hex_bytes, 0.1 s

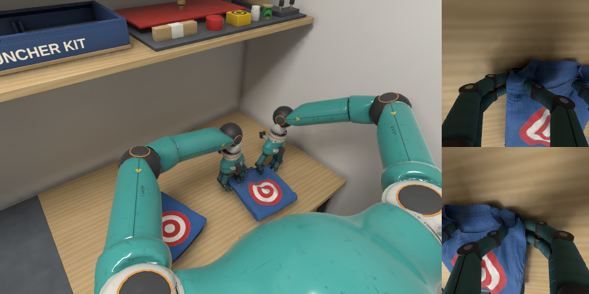R 194 719 719, -13 99 -8, 84 15 51, 25, tips 0 -21 145, 12 21 146, -12 20 146. L 69 717 648, 10 99 7, 85 -13 52, 25, tips 0 22 145, 12 -19 147, -12 -19 146. Base. Camera 738, 2 65 76, 100 -3 0

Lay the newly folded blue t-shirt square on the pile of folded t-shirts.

8017F580381D8027FEF3A80080E8008008008008007F37FF7FF80F80C800800800DE28007F3800800812800800811800800800800
